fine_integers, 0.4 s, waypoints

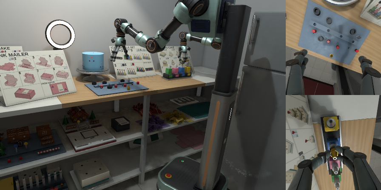R 428 -470 150, -5 2 -100, -92 39 6, 9, tips 0 -14 145, 12 12 147, -12 12 147. L 589 195 220, 0 0 -100, 0 -100 0, 126, tips 0 75 145, 12 -74 147, -12 -74 147. Base. Camera -434 1318 466, 55 -77 -32, -80 -60 6
42780,-47023,14953,17201,-25838,-665,933,0,-1427,14496,1151,1211,14661,-1152,1221,14655,58932,19487,22002,-31408,-12,19,12610,0,7512,14546,1151,-7407,14654,-1152,-7407,14654,0,0,0

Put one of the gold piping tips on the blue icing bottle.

42777,-47000,14044,17215,-25837,-656,0,0,-660,14192,1151,619,14434,-1152,668,14425,58971,19536,21988,-31415,-9,9,12610,0,7516,14543,1152,-7410,14652,-1152,-7410,14652,-6,-27,-12
